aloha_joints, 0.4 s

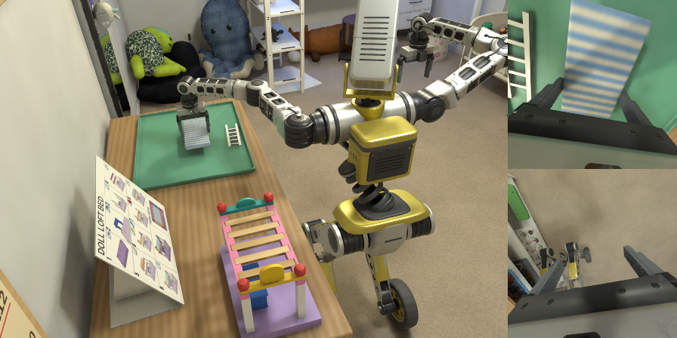R joints -5 115 28 116 -58 97 -145, 323 -338 219, 0 0 -100, 0 -100 0, 110. L joints 91 8 88 55 90 93 115, 493 528 60, 0 0 -100, 5 100 0, 99. Torso joints 236. Base. Camera -973 565 913, 79 -14 -60, -24 -97 -8
[1.596, 0.134, 1.529, 0.961, 1.573, 1.619, 2.000, 0.90, -0.080, 2.006, 0.480, 2.023, -1.007, 1.700, -2.526, 1.00, 0.236, 0.000, 0.000, 0.000]

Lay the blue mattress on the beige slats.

[1.596, 0.135, 1.529, 0.960, 1.573, 1.619, 2.001, 0.81, -0.081, 2.007, 0.481, 2.022, -1.008, 1.699, -2.527, 1.00, 0.236, -0.084, 0.000, 0.001]
